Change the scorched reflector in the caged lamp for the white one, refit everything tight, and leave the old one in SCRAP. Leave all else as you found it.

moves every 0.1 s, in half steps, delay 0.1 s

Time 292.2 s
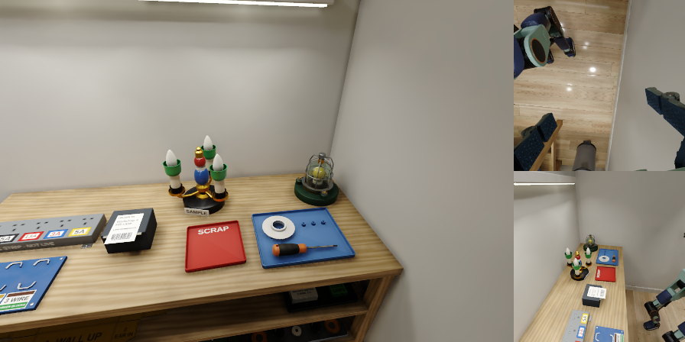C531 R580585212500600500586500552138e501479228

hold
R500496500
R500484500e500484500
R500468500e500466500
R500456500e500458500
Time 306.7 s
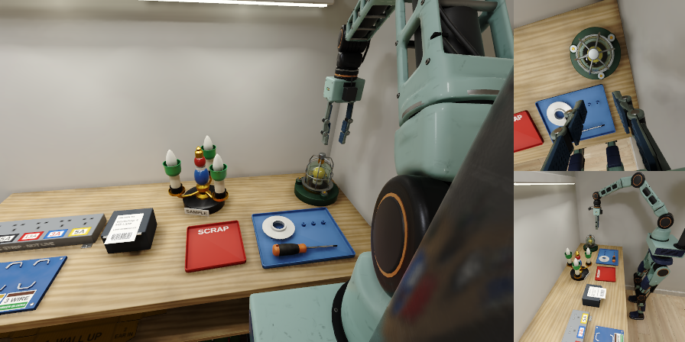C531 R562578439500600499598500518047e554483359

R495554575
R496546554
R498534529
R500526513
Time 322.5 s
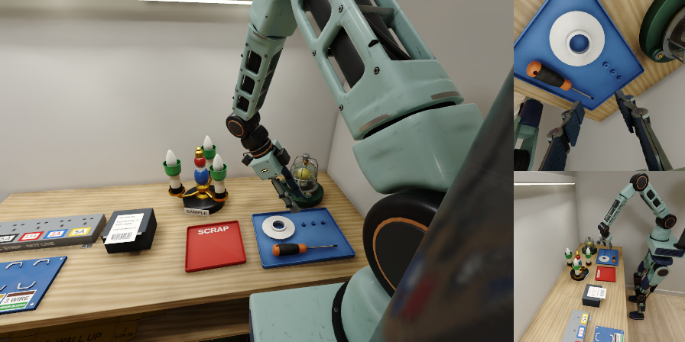C531 R527611390558581500518488598055e510480349

R444552425484458479500
R450546435487462482500
R460538446489468485500
R473524464491480491500
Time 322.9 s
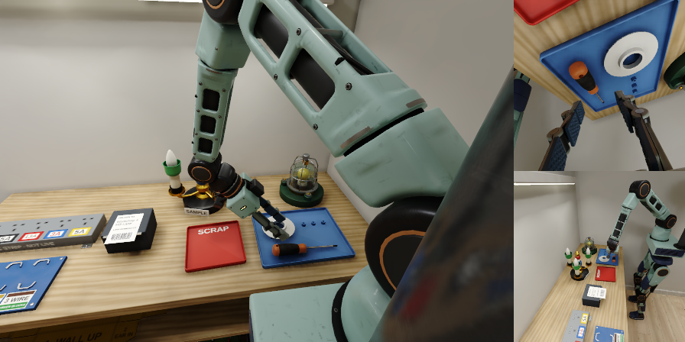C531 R517621377568573510489496599055e496487346

R486514480496490495500
R495506494
hold
hold
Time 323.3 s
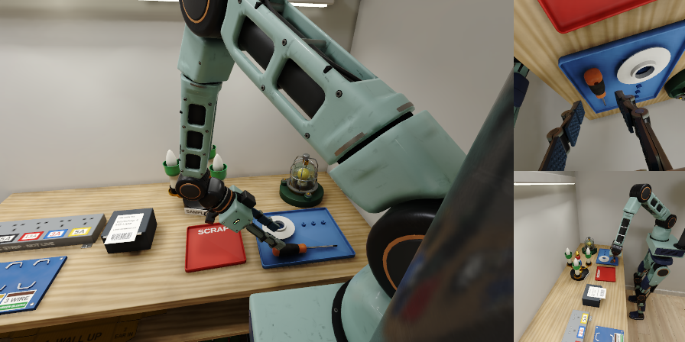C531 R514623373570570513482499598055e490491344

hold
R500500500
hold
hold
R498500501
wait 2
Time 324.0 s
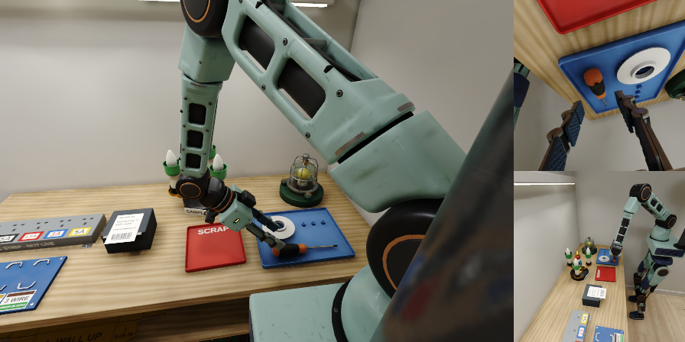C531 R514623373569571513483499598055e490491344

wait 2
R503502497497500499500
R504502494e478502481
R502502495e458502460
R499500498e453504451
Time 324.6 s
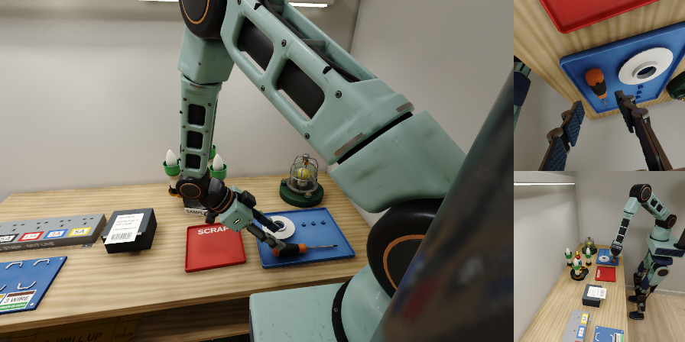C531 R515624372570571512483501598055e486491340

R497498503e460504456
R496496506e476500471
R497498503503500501500
hold
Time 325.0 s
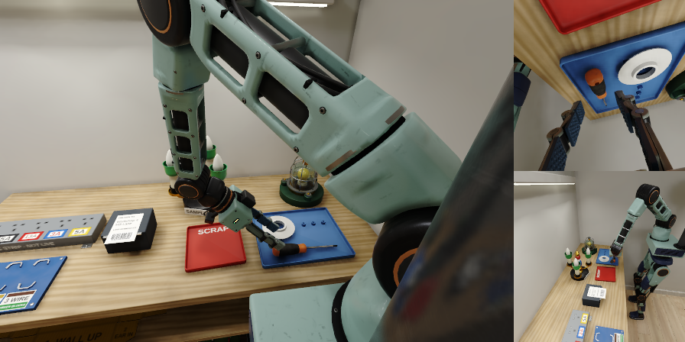C531 R514623373570571512483500598055e480492334

hold
hold
Re491502491
Re474508472
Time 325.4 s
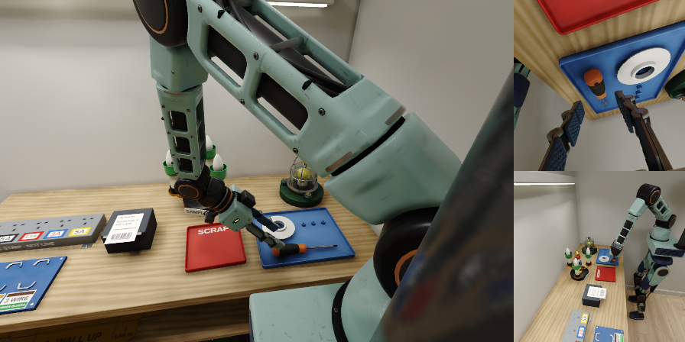C531 R514623373570571513483499599055e480492334

Re462514456
R499500498e461518452
R499500498e461520452
Re463522453
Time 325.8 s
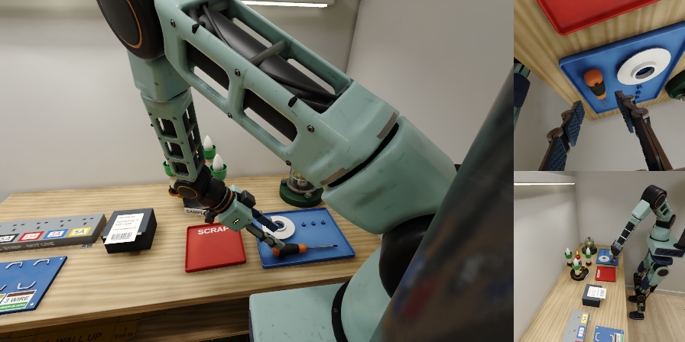C531 R514623373570571513483499599055e473495326

Re468524458
hold
hold
hold
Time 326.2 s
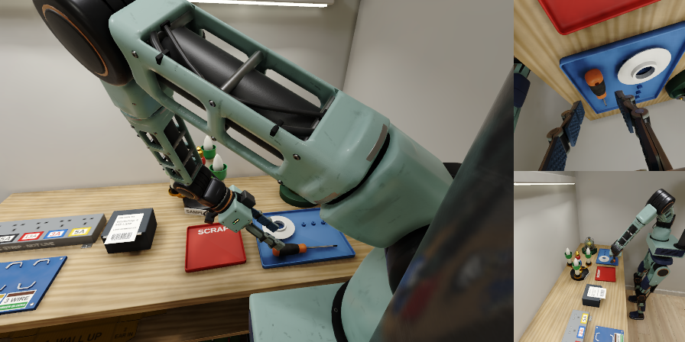C531 R514623373570571513483499599055e467498318

R505510502497498499500
R512524501
R519538502
R522546501e489540514
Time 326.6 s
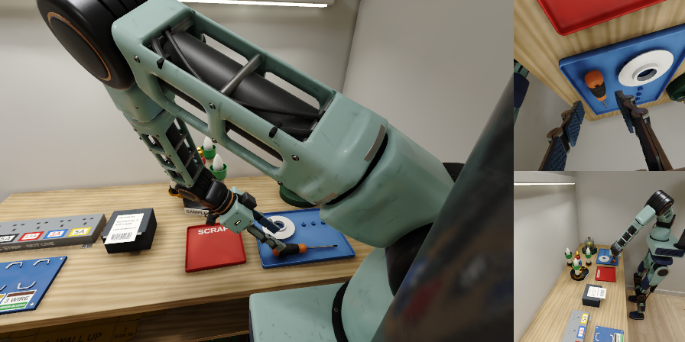C531 R516627373570570512482500598055e466502320

R521542502e490536511
R516532501e494528511
R512524501e498518510
R509520500e496518506
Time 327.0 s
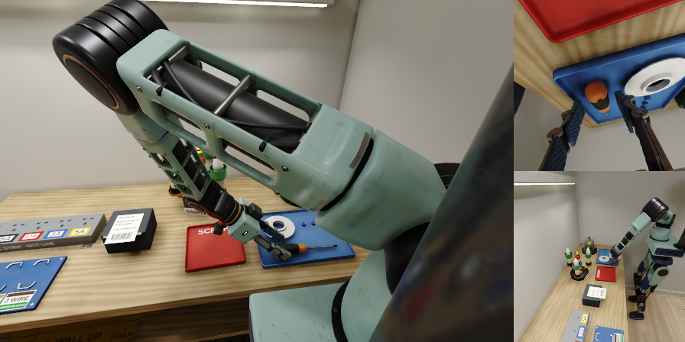C531 R520634373570570512482501598055e465508322

R504510500e497512503
Re501502502
R500500500
R500500500500500500460
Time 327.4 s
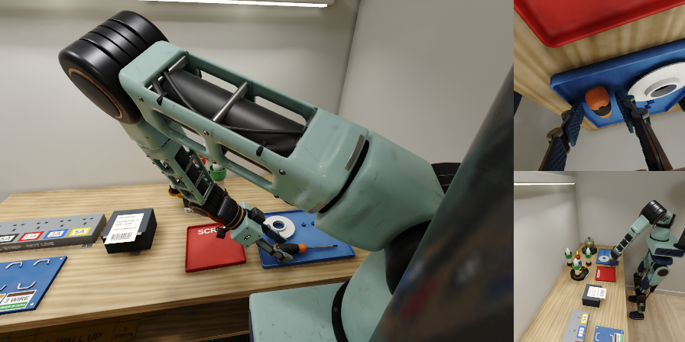C531 R521637373570570512482500598055e464510323

R501500502500500500460
R500500500500500500460
R500500500500500500460
R500500500500500500463
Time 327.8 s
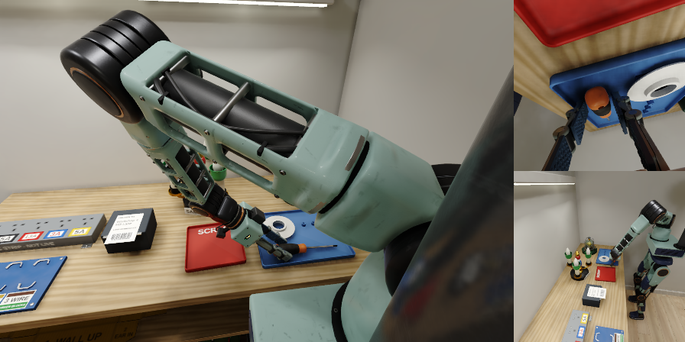C531 R521637374570571512482500598033e464510323

hold
hold
hold
R500490500499500503500
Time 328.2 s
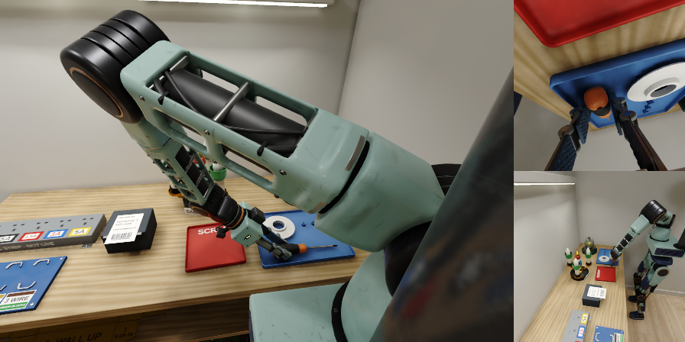C531 R521637374570571512482500598032e464510323

R500476500497500508500
R503454501498500519500
R505436502495502528500
R507424501491502544500
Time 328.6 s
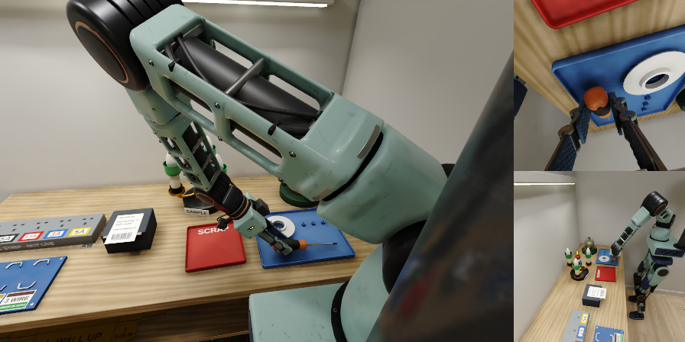C531 R521630374562578511482500598032e469501324

R509424500489502553500
R507432501489502553500e662376527
R507444501490500546500e652410516
R505452502492500541500e649434509
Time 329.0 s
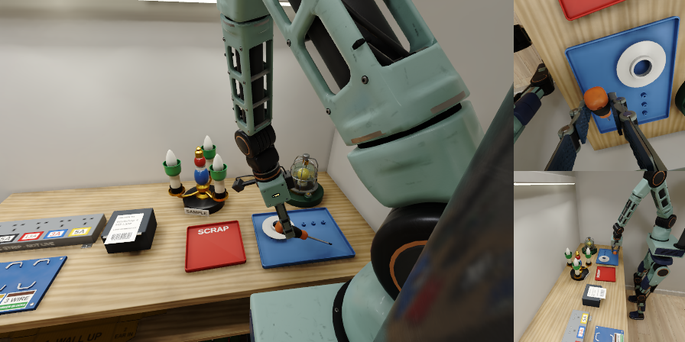C531 R523613374525597504482501598032e507467331

R505458502492500541500e640452504
R505462502492500541500e627466499
R505466502491500539500
R505468502492500541500
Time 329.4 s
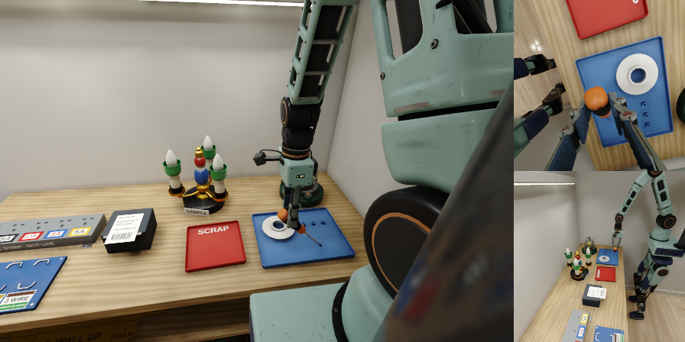C531 R524605374495600498482501598032e535459331

R505470502491500544500
R505472502492500545500
R505478502491500552500
R504482500489502558500
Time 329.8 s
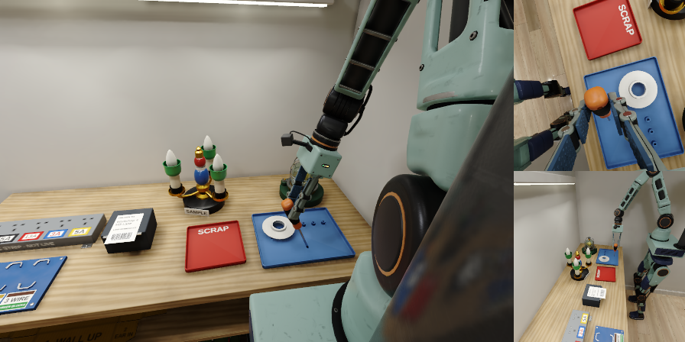C531 R525598374462592492482501598032e556460332

R505488502491502552500
R503496503493500543500
R501506502496500524500
R500514500498500510500
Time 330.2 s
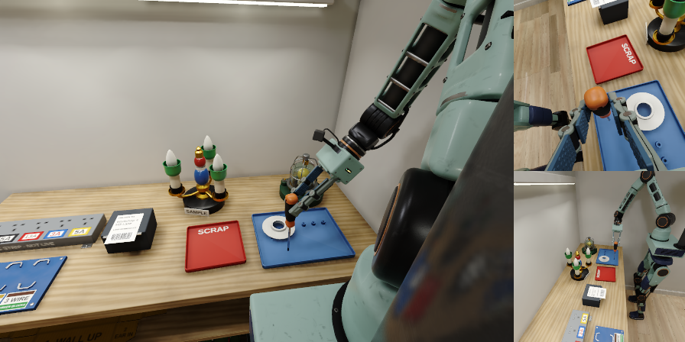C531 R526597375436576488482501598032e571467337

R499512498
hold
hold
hold
R500502500
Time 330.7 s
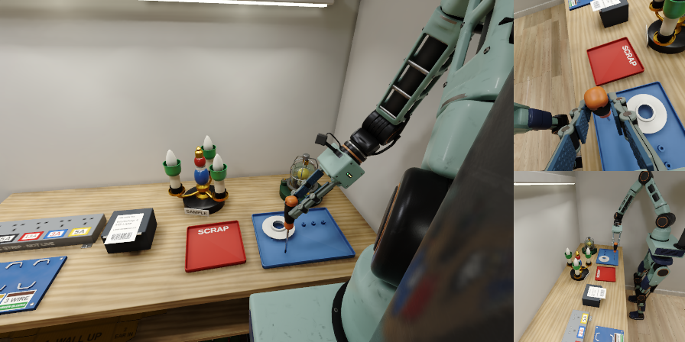C531 R526599375434575488482501598032e574470340

R500504500
R500506500
R500508500
R499510498503500492500
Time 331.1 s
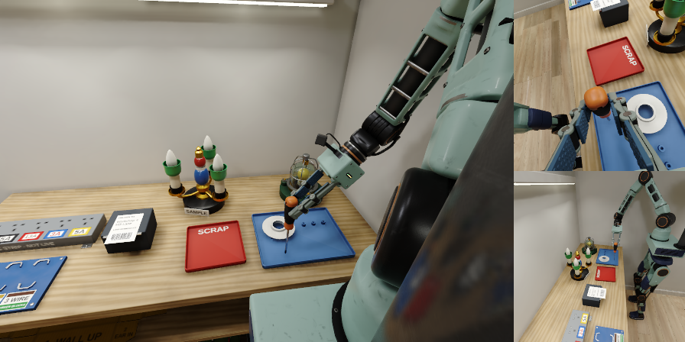C531 R526599375434574488482501598032e574470340

R497514499504500480500
R498512501506500469500
R499512503508502464500
R498510501508502464500
